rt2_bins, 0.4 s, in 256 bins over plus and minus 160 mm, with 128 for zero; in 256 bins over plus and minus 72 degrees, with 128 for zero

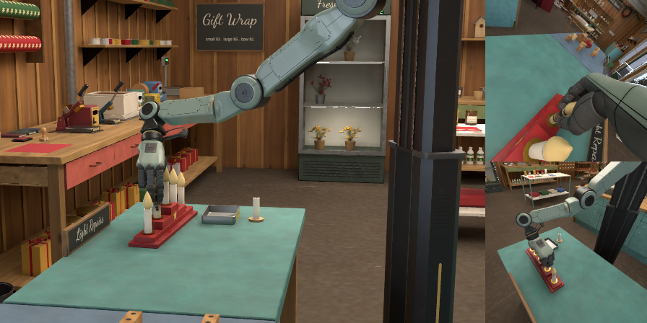R 611 -245 127, 0 0 -100, 16 99 0, 14, tips 19 37 149, 31 70 150, 8 71 150, -14 49 79. Camera 703 1741 567, -17 -97 -17, -98 17 0

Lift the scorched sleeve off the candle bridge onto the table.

0 128 128 136 128 128 126 255 129 134 126 128 126 128 128 125 128 128 128 125
